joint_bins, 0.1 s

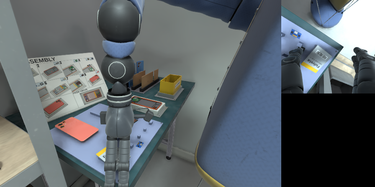R joints 111 -11 -106 127 -56 4 94, 329 239 33, -7 8 -99, -68 72 11, 152, tips 0 -92 177, 15 90 178, -15 90 178. Torso joints 694. Camera 96 413 366, 63 -67 -39, -73 -68 1

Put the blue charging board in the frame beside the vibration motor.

128 128 128 126 128 129 126 255 128 128 128 128 128 128 128 128 128 128
